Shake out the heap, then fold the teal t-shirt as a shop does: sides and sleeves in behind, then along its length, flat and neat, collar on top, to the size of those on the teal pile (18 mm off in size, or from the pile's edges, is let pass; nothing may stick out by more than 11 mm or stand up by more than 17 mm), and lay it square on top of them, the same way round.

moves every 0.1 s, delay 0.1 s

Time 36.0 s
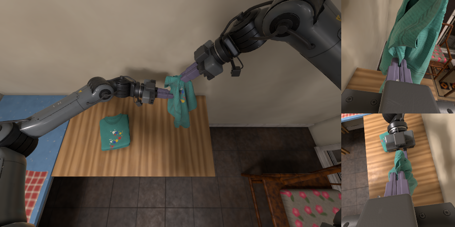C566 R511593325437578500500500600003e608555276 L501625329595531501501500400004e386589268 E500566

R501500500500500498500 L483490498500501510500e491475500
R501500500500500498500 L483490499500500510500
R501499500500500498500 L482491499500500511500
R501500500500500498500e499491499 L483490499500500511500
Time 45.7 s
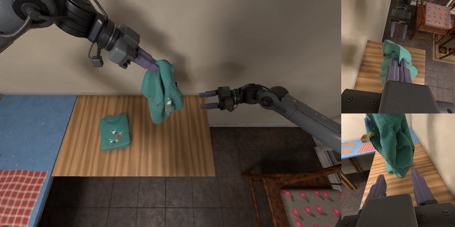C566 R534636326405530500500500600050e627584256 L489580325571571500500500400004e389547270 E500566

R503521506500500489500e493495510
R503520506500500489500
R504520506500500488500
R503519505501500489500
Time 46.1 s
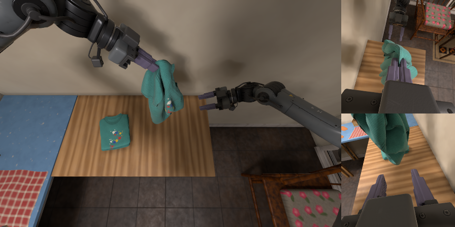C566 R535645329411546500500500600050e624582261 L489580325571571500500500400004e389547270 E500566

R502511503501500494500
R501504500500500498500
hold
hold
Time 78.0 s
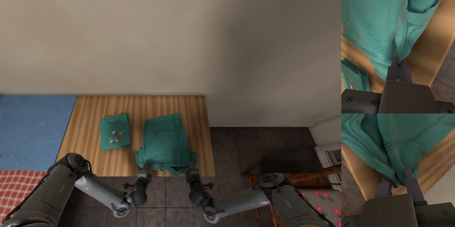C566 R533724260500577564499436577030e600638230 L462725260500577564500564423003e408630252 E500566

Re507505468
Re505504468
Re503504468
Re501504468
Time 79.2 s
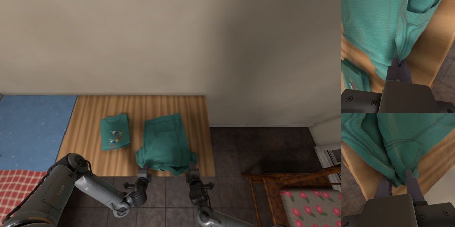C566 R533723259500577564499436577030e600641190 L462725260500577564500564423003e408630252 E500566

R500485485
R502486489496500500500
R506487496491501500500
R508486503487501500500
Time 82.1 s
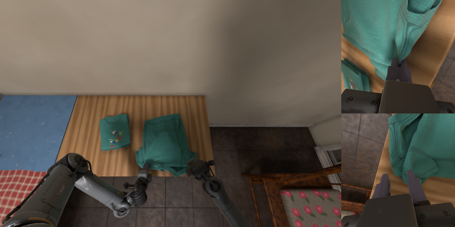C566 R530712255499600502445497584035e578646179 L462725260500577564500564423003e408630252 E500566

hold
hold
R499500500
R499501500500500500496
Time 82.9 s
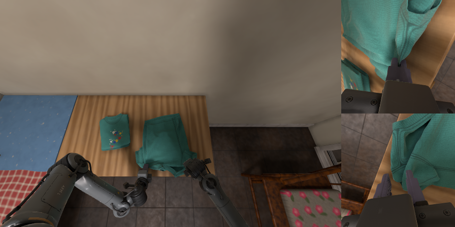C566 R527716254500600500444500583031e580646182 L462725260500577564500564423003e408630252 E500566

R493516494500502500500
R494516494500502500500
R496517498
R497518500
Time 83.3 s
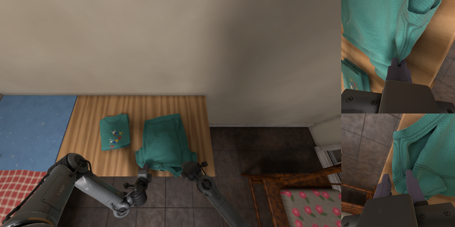C566 R525723252500600500447500585031e581647184 L462725260500577564500564423003e408630252 E500566

R497513503
R497507505
R498506503
R500507501
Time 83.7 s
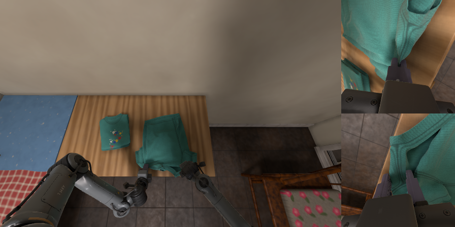C566 R523728253500600501447500585031e580648187 L462725260500577564500564423003e408630252 E500566

R500505500
hold
hold
hold
hold
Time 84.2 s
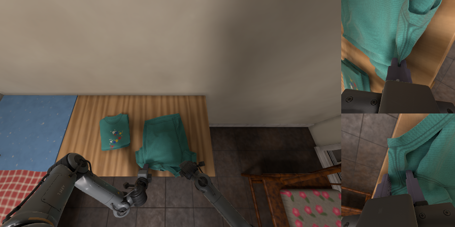C566 R523730253500600501447499585031e579648187 L462725260500577564500564423003e408630252 E500566

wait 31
R500501500500500500487
hold
hold
R500501500
hold
hold
hold
R500501500499500500491
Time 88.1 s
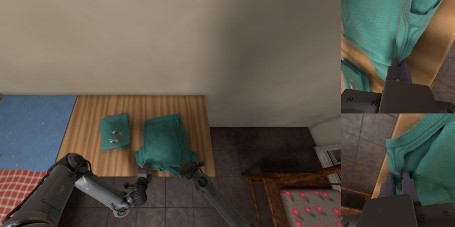C566 R523730253500600501447499585018e580648187 L462725260500577564500564423003e408630252 E500566

R500501500499500500491
R500501500500500500495
hold
hold
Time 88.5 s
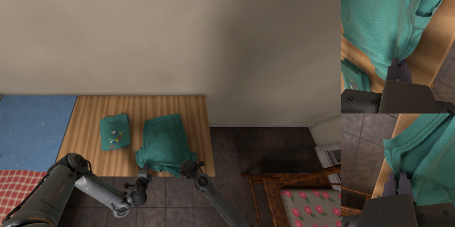C566 R523730253500600500447500585009e579648187 L462725260500577564500564423003e408630252 E500566

hold
hold
hold
hold
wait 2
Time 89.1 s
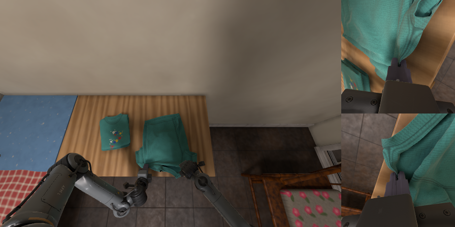C566 R523730253500600500447499585003e579648187 L462725260500577564500564423003e408630252 E500566

hold
hold
R500501499500500500490
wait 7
Re504500505
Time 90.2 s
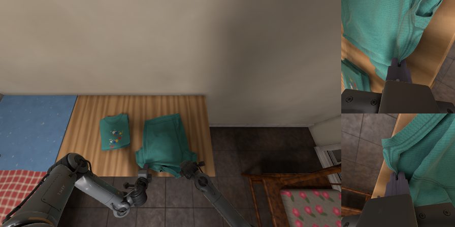C566 R523730253500600501447499585003e579648187 L462725260500577564500564423003e408630252 E500566

Re508500510
Re509501512
Re508501514
Re508500515
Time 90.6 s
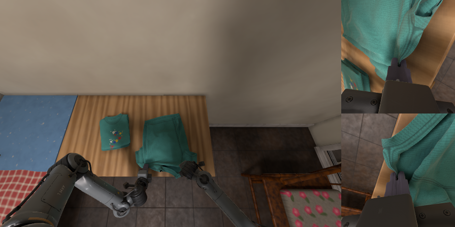C566 R523730253500600501447499585003e583648192 L462725260500577564500564423003e408630252 E500566

R500501500e507500516
Re507500518
Re508499520
Re508498522
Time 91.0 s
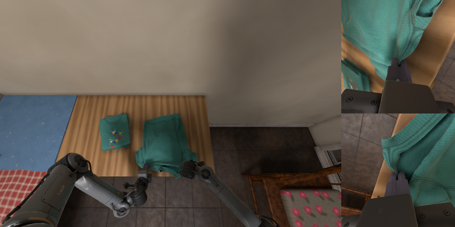C566 R523730253500600501447499585003e587647200 L462725260500577564500564423003e408630252 E500566

Re508498524
Re508497526
Re508496527
Re507495529
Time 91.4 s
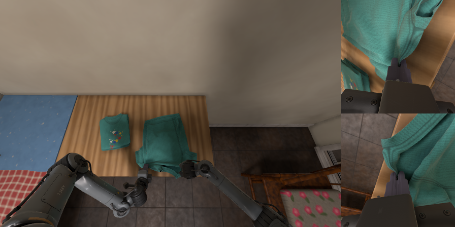C566 R523730253500600501447499585003e591646211 L462725260500577564500564423003e408630252 E500566

Re507493530
Re506492532
Re506490533
Re504489533
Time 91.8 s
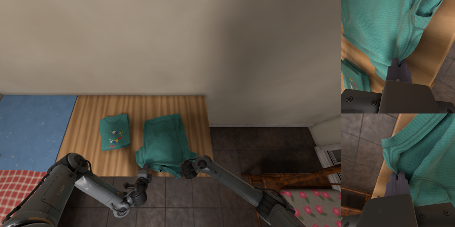C566 R523730253500600501447499585003e595642225 L462725260500577564500564423003e408630252 E500566

Re503488533
Re501487533
Re499485533
Re497484533
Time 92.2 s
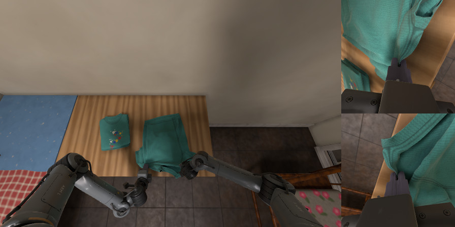C566 R523730253500600501447499585003e596636240 L462725260500577564500564423003e408630252 E500566

Re495484533
Re492483532
R500497501501501500500e494483527 L500498501499500500500
R502486507504506501500e505486514 L501490504496500499500e481491498
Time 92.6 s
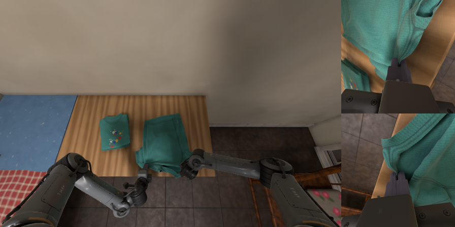C566 R523730253500600501447499585003e594629253 L462725260500577564500564423003e408630252 E500566

R502474512507509503500 L501481508494500498500e466486494
R502470514508510503500 L501478509493500498500e462484489
R503470514508511503500 L502478509493500497500e463484485
R503470515508511504500 L502478509493500497500
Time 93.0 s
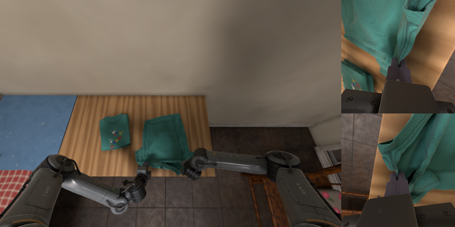C566 R525719258497599511459488591003e601624254 L463717263502583556502556417003e392623247 E500566

R503471516508510503500 L502477511493501497500
R502469521506508503500 L501472517495501498500
R500468525504507504500 L499468521497500498500
R501467526504506504500e505484512 L501467524498500497500e480488483
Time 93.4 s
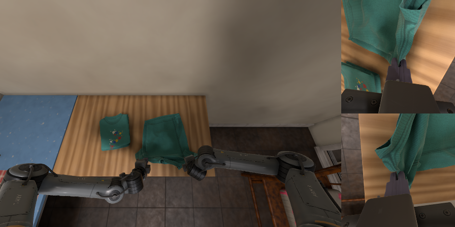C566 R526705267494597522474477594003e606620254 L463705270505587549503549413003e379616239 E500566

R501468525504506504500e504482514 L501468523
R501470525503505503500 L500469522499501498500
R501471522502505503500 L500472520498501498500
R500471522503505504500 L499472521498500499500e509514496
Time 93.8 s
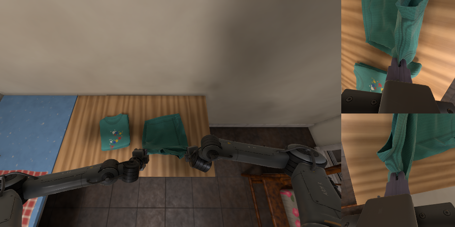C566 R526691278490596528483471594003e608613259 L464691280509588548505547412003e376617232 E500566

R501471523504505503500e502479515 L500471522499500498500e514513506
R500470523503506503500e501471521 L499470522498500498500e517511514
R500468525503506504500e502473516 L498469523498500499500e517504525
R501467526503506504500 L499468525498500499500e512489536
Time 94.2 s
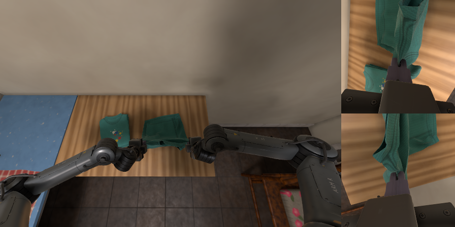C566 R526677288487593534493465594003e609603266 L463677289512588546506545411003e382620238 E500566

R501467526503506504500 L500467525498500499500e506476542
R500467526504506504500 L499466525498500499500e500468539
R501467525504506504500 L500467524498500498500e498465532
R501466524502504503500 L500467522498500498500e498462528
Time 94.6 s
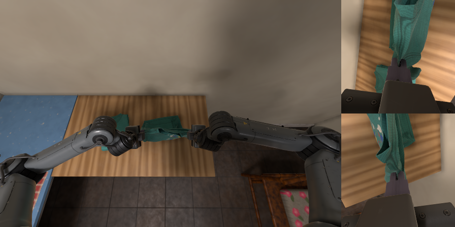C566 R526662300485590540504460592003e610595269 L463662300514589544507543410003e383607254 E500566

R501466522500502502500 L500466521498501498500e498460524
R500466520 L500465520498501499500e498461521
R500466519499500501500 L501465519498500499500e499463518
R501465520498500501500e501475506 L502466519498500498500e500466515
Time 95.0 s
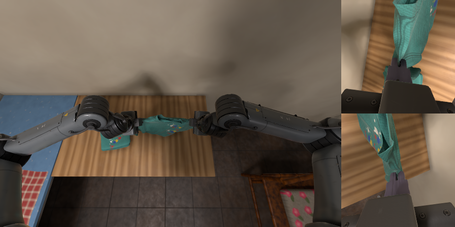C566 R526647309483590541508460591003e610586273 L463647309517590541508541409003e382590264 E500566

R502465520498500502500e502471506 L502466519e502467512
R501466519e501470505 L501465520499501499500e502464511
R501466519499500501500e500467504 L501465520498501499500e501463509
R500465519499499501500e499463503 L501465520498500498500e501462506
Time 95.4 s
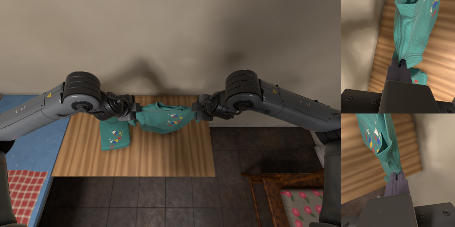C566 R527631318481590539508462592003e610573275 L464631318519590539508538408003e383574268 E500566

R501465520499499502500e499462500 L502465519e503464505
R501465520498500502500e499462499 L501465519499500499500e504465504
R501465519e497462499 L501465519498501498500e506463501
R501465519499500501500e495463497 L501465520e507464501
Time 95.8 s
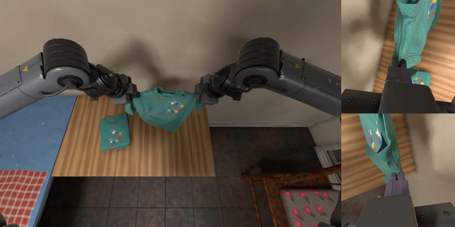C566 R527616327479591536508465593003e609556275 L464616327521590537509536407003e385558270 E500566

R501466519499500502500e494464496 L501465520499500499500e509466500
R501465520499500502500e492465495 L501465519498500499500e510465499
R501465519498500501500e490466495 L500465519499500498500e511466498
R501474514499500501500e491475496 L500475514499500499500e509476498
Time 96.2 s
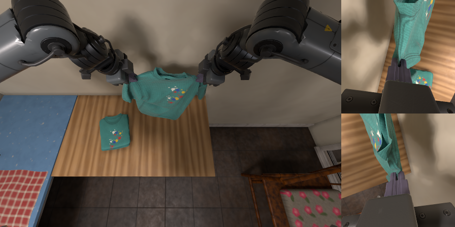C566 R528600335476591534509467594003e605539273 L465600335523591535509534406003e390542269 E500566

L500490506e505488499
L500499500500500500500e501498500
R500500500
hold
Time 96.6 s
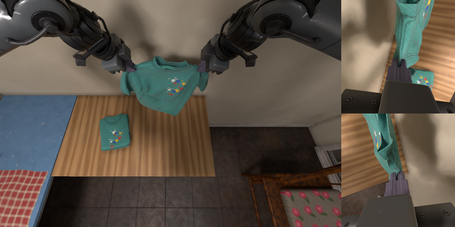C566 R528595338476591534509467594003e605537273 L465595338524591534509533406003e391539269 E500566

hold
hold
hold
hold
